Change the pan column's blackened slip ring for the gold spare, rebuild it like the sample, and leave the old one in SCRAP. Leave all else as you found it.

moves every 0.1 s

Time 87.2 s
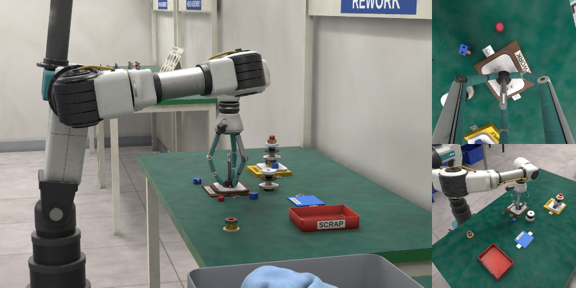C511 R509625761500600500431500572029t500479700i518510700m481511700e514538673

Rt500505500i495497500m505497500
R499498500t500501500i499499500m501499500
R499491500t500505498i493496497m506497498
R499481500t500509497i488493495m511494496
R499470501t500512496i484491494m515491494
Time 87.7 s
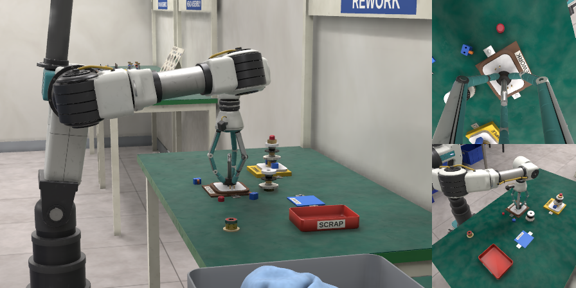C511 R509623761500600500431500573023t500482699i515509700m484510700e514537673

R499462501
R499457501
R499456501t500509497i487493495m512493495
R499454501t500507498i489494496m509494497
R499455500
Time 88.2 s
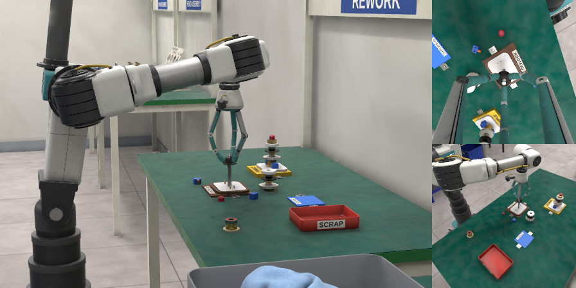C511 R509607761500600500431500572023t500482699i515509700m484510699e513530672

R500454499
R501456496
R507463488
R513473479499500500500
R522486465
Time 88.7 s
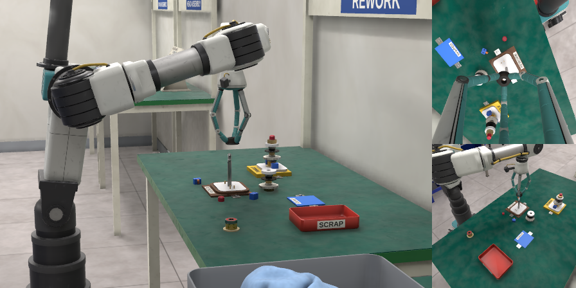C511 R512593758500600500431500573023t500482699i515509700m484510700e512522669

R530498454
R536505445e513502448
R539509441
R540509439
R540509438
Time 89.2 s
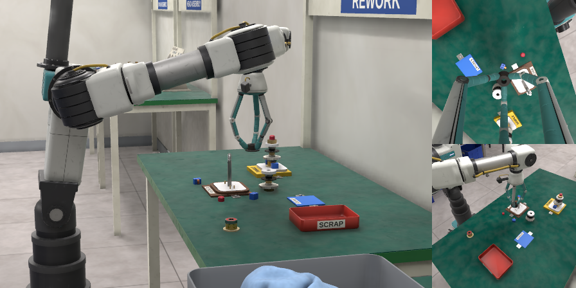C511 R526595737500600500431500573023t500482699i515509700m484510700e517522650

R540510438
R540510438
R540510439
R540510439
R540510438
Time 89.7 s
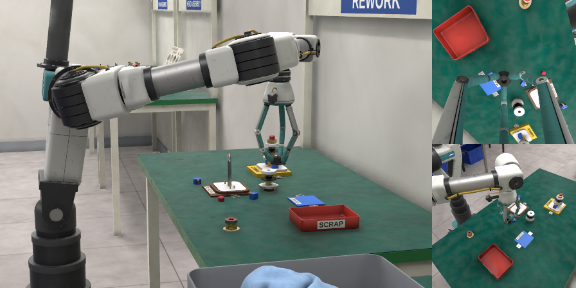C511 R540598715500600500431500573023t500482699i515509700m484510700e518526629

R541510438
R541510438
R540510439
R538511440
R536513444e492511468
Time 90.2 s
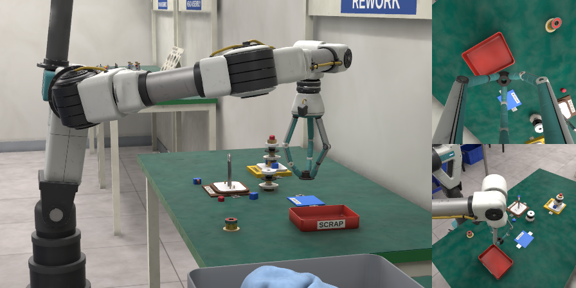C511 R558603689500600500431500573023t500482699i515509700m484510700e516531612

R530520454e494511476
R522527466
R513530480
R506527490
R502518496
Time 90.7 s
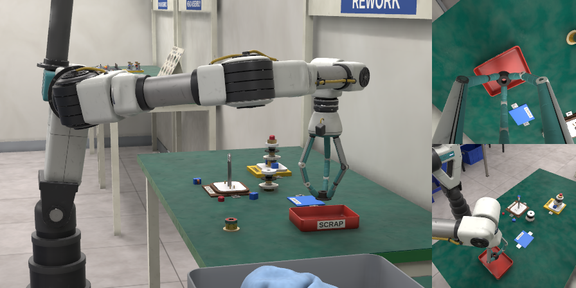C511 R566612678500600500431500573023t500482699i515509700m484510700e514535605

hold
hold
R498500501t500507498m510493496
hold
hold
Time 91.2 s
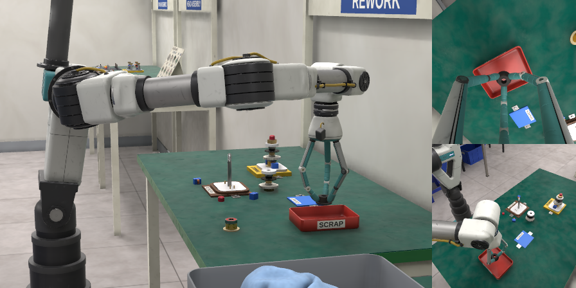C511 R566615678500600500431500573023t500482699i515509700m484509699e515536605

hold
R499508501
R499519501
R499529501
R500532501501500500500
R499527501
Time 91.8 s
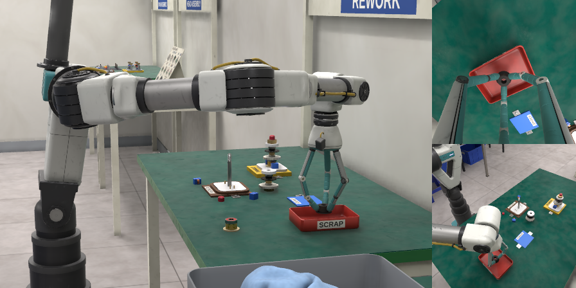C511 R566621678500600500431500573023t500482699i515509700m484509699e515540606

R499521500
R499512500
hold
R499501501
hold
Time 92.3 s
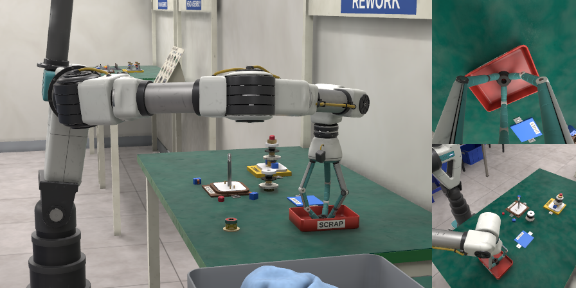C511 R566628678500600500431499573023t500482699i515509700m484509699e515543605

hold
Rt500503499i495497498m505497498
Rt500501500i500500501m500500501
Rt500499500i501501500m499500500
R499497501t500498500i501501500m499501500
R499490501t500498500i502501499m498501499
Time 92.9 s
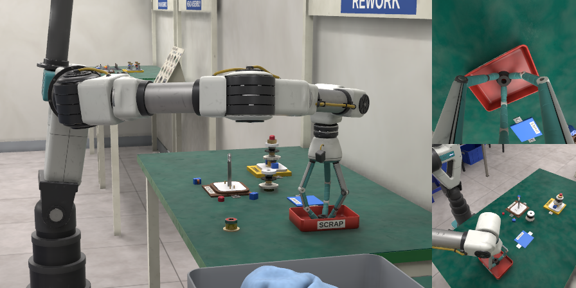C511 R566628678500600500431499573027t500480699i517510700m482510700e515543605

R497480500t500497500i502501500
R491469499t500495500i506503500m496503500
R480464497m496502500
R463469495t500497500
R446477492e485487470
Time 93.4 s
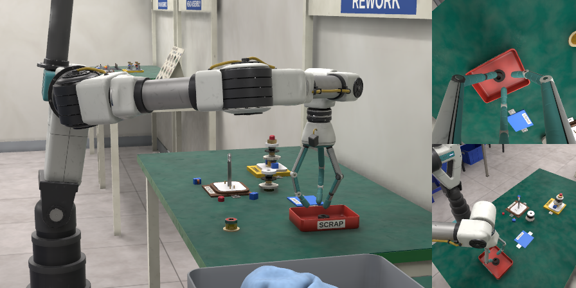C511 R560617677500600501431500573039t500474699i523513700m477513699e514538602

R431485490e481489464
R423489488
R418492487
R416493487
R418493487
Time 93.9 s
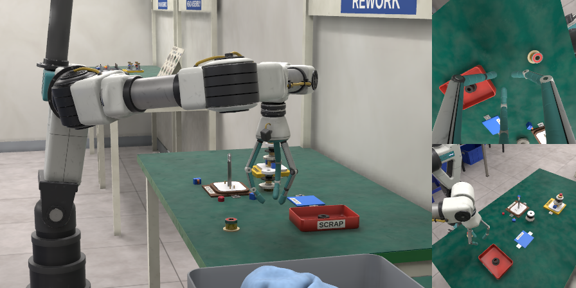C511 R531614672501600501431500573039t500474699i523513700m477513699e506535588

R422496488
R435505490e486503481
R449516493e490505485
R468523496
R482524498
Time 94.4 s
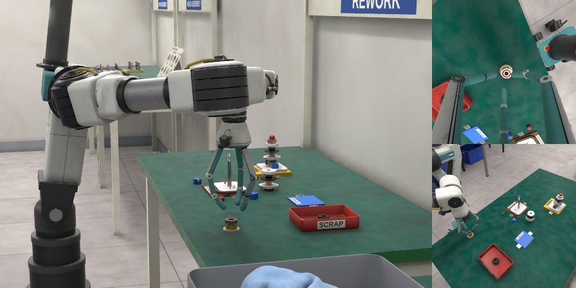C511 R511617669501600501431500573039t500474699i523513700m477513699e501536581

R491517499
hold
hold
hold
hold
R499509501
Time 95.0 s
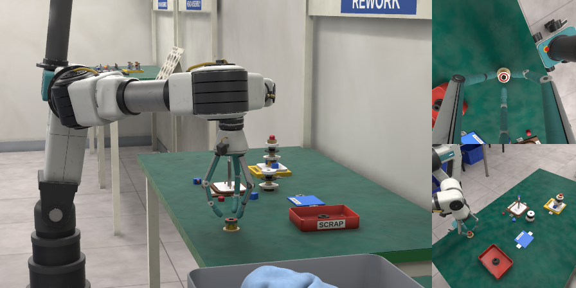C511 R509621668500600501431500573039t500474699i523513700m477513699e501538581

R500517500499500500500
R499523500
R500521500
R499514501
hold
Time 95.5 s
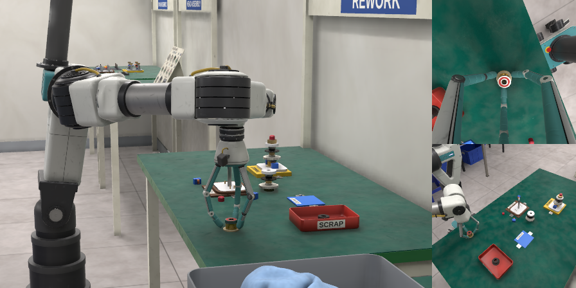C511 R509628668500600500431500573039t500474699i523513700m477513699e502541581

hold
hold
hold
Rt500502500i497498499m502499500
R499498501t500505500i495497499m504498500
R499497501i495497500
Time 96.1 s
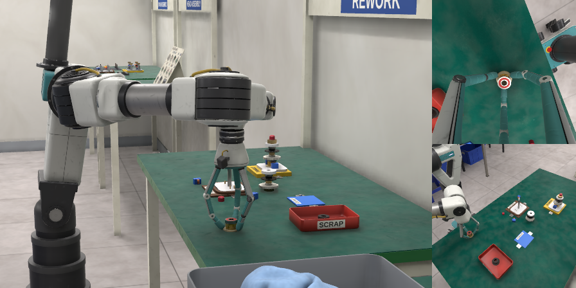C511 R509629668500600500431500573032t500477699i519511699m480511699e502541582

Rt500505500i496498500m504498500
R499497501t500505500i496498500m504498500
R499497501t500505500i496498500m504498500
R499496501t500505500i496498500m504498500
R499495501t500502499i497498499m503498499
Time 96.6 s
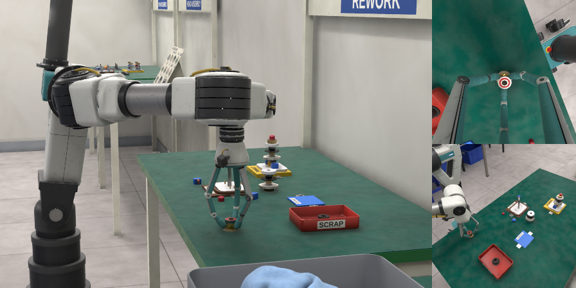C511 R509628668500600500431500573024t500483700i516510700m483510700e502541582

R499488501t500506498i492494497m508495497
R499480502t500510496i486491494m513492495
R499467508t500511496m514492495
R498459518e505481509
R499457534e515477526
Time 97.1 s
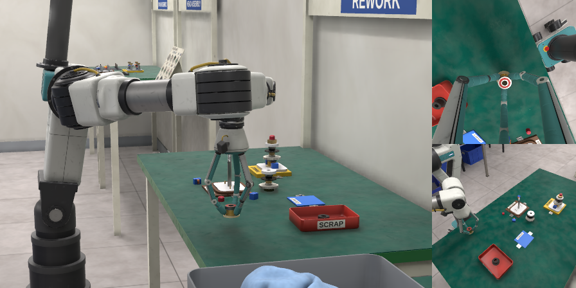C511 R509619671500600500431500573022t500483699i515509699m484509699e503538582

R499461549t500509497e523476542
R499468562
R499474569500500500500
R499476573
R499478574
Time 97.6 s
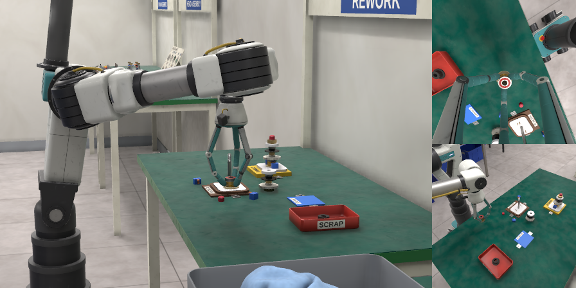C511 R509609691500600499431500573022t500483699i515509699m484509699e513529604

R499478574
R499478573e512485569
R499478573
R499478573
R499478574
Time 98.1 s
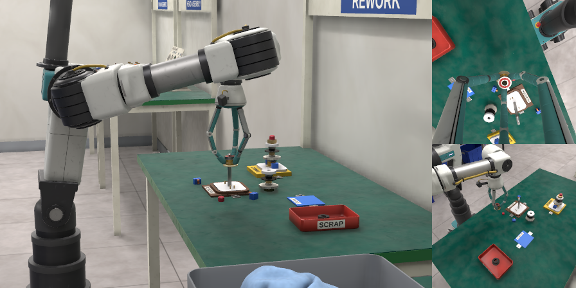C511 R509600722500600499431500573022t500483699i515509699m484509699e518523632

R499479574
R499478574
R498479573
R499482568
R499487562
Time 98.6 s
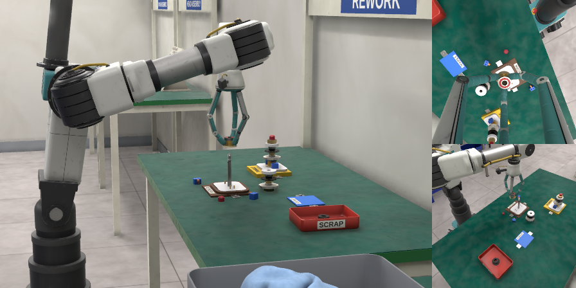C511 R509592750499600499431500573022t500483699i515509699m484509699e515520659

R499500549
R499512536
R499521522
R499522511
R498516505
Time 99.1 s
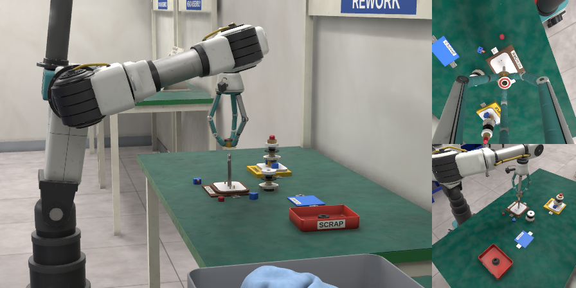C511 R509597761500600500431500573022t500483699i515509699m484509699e512523672

hold
hold
R499500500
hold
hold
hold
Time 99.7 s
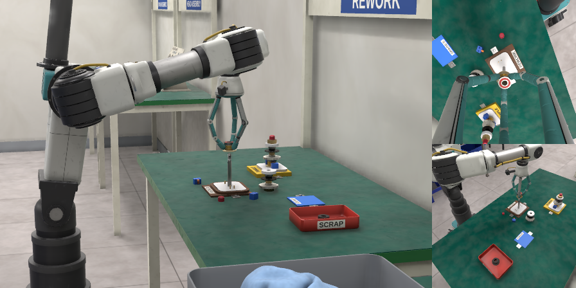C511 R509599761500600500431500573022t500483699i515509699m484509699e512524672

R499502500
R499505500t500509498i486493495m513492495
R499508500
R499510500
R499513500
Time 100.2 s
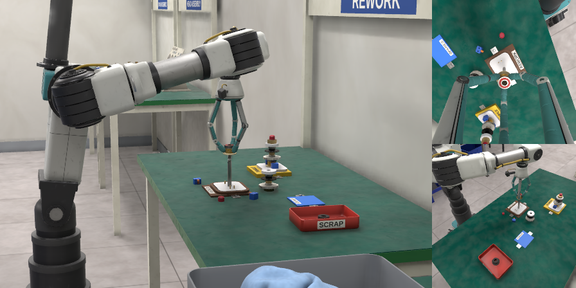C511 R509601761500600500431500573022t500483699i515509699m484509699e512526672

R499518501t500505499i491494497m509495497
R499523501
R499527501t500506498
R499528501
R499530500
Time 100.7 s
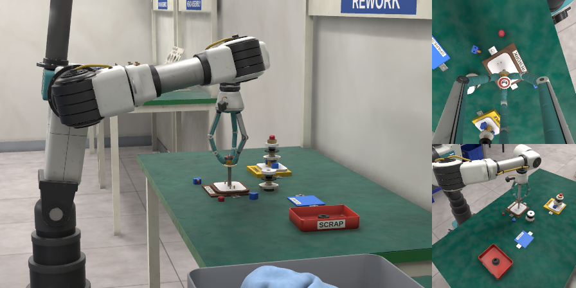C511 R509610761500600500431500573023t500483699i515509699m484509699e513530672

R499530500
R499530500
R499529500
R499526500
R499521501
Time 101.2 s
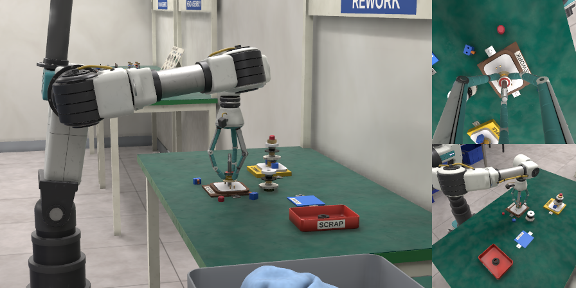C511 R509622761500600500431500573022t500483699i515509699m484509699e514536673

R499516501
R499509501
hold
R499501500
R499500500
hold
